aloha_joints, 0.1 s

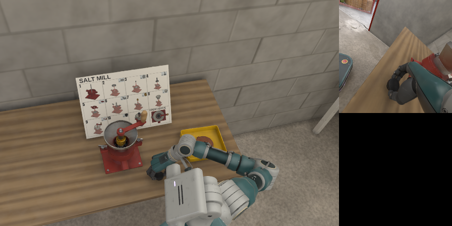R joints 1 57 -19 119 75 -62 -39, 386 -183 790, 0 -1 -100, 38 92 0, 32, tips 15 23 124, 24 69 125, 6 69 125, -10 40 60, -21 40 54. Torso joints 676. Base. Camera -87 302 2153, 42 -43 -80, -61 -78 10
[0.025, 0.995, -0.335, 2.071, 1.304, -1.084, -0.676, 0.33, 0.015, 0.023, 0.124, 0.024, 0.069, 0.125, 0.006, 0.069, 0.125, -0.010, 0.040, 0.060, -0.021, 0.040, 0.054, 0.676, 0.000, 0.000, 0.000]

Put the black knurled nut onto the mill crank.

[0.028, 0.998, -0.332, 2.075, 1.308, -1.088, -0.672, 0.18, 0.016, 0.038, 0.121, 0.023, 0.061, 0.123, 0.005, 0.061, 0.122, -0.010, 0.041, 0.058, -0.021, 0.040, 0.053, 0.676, 0.000, 0.000, 0.000]
